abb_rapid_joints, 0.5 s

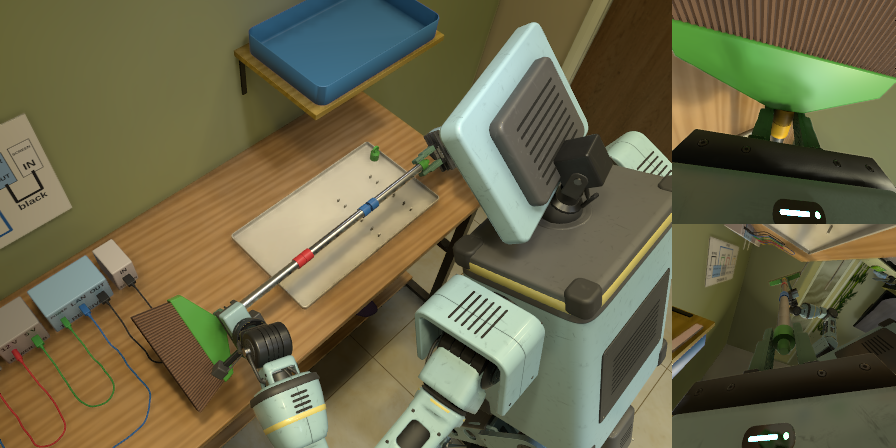R joints 43 18 4 84 109 -96 -116, 487 -189 160, 0 100 3, -77 1 -63, 26. L joints 8 61 18 123 50 -59 112, 486 458 168, 74 -3 -67, 67 0 74, 26. Torso joints 427. Base. Camera -15 726 1285, 38 -45 -81, -71 -71 6
T_ROB_R: MoveAbsJ [42.6,18.0,4.2,84.0,109.0,-95.6,-115.5], vmax, fine, tool0;
T_ROB_R: g_MoveTo 26.1;
T_ROB_L: MoveAbsJ [8.2,60.7,17.9,122.7,50.1,-59.1,112.2], vmax, fine, tool0;
T_ROB_L: g_MoveTo 25.8;
Set_torso [427.2];
Set_base [0.0,0.0,0.0];

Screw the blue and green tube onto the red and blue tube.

T_ROB_R: MoveAbsJ [42.4,23.5,-2.6,83.8,115.5,-90.0,-50.1], vmax, fine, tool0;
T_ROB_R: g_MoveTo 23.1;
T_ROB_L: MoveAbsJ [8.0,60.6,18.3,122.6,50.7,-58.8,112.1], vmax, fine, tool0;
T_ROB_L: g_MoveTo 0.0;
Set_base [0.0,0.1,0.0];
